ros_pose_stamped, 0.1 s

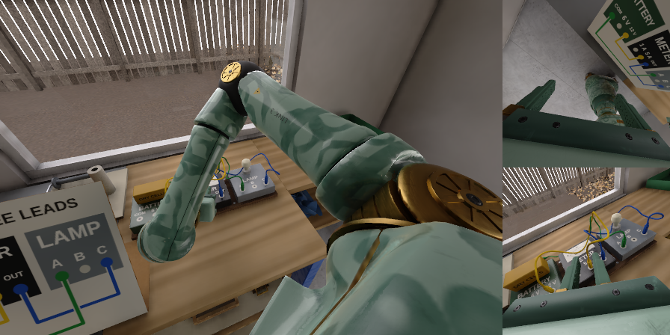R 471 -266 126, 53 -73 -44, -81 -58 -1, 23. L 489 310 333, -7 0 -100, 0 -100 0, 110. Base. Head -52 41. Camera 144 -66 520, 47 -59 -65, -79 -62 0
right_pose: {position: {x: 0.4714, y: -0.2657, z: 0.1257}, orientation: {x: 0.752, y: -0.390, z: 0.474, w: 0.239}}
right_gripper: {position: 0.0232}
left_pose: {position: {x: 0.4894, y: 0.3104, z: 0.3328}, orientation: {x: 0.999, y: 0.001, z: -0.033, w: 0.000}}
left_gripper: {position: 0.1100}
base: {forward: 0.0000, left: 0.0000, turn_left: 0.000}
head: {pan: -0.903, tilt: 0.713}

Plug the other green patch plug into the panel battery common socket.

right_pose: {position: {x: 0.4712, y: -0.2662, z: 0.1293}, orientation: {x: 0.752, y: -0.396, z: 0.471, w: 0.236}}
